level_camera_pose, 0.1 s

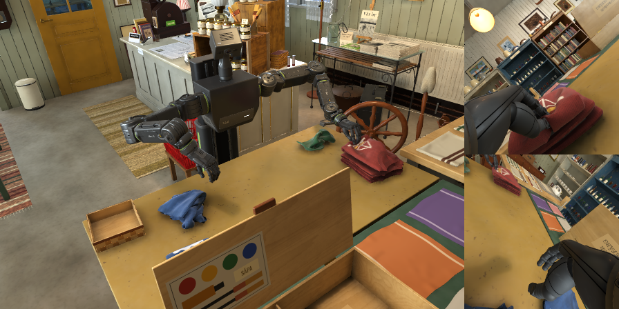R -136 695 1018, -1 100 0, 95 1 -33, 31, tips 13 17 104, 18 61 105, 3 62 105, -10 61 102, -23 63 92. L 498 817 1396, 27 80 -54, -36 60 71, 0, tips 12 -32 104, 19 -43 106, 3 -41 107, -11 -39 103, -23 -40 92. Base. Camera 888, -4 52 86, 100 8 0
R466674504499600500595501467031t500500500i500500500m500500500r500500500l500500500 L625704599527580446464560571000t500500500i500500500m500500500r500500500l500500500 B500500500

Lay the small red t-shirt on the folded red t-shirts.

Rl499500500 L623705601527580446464560571000t506463476i496526485m502515491
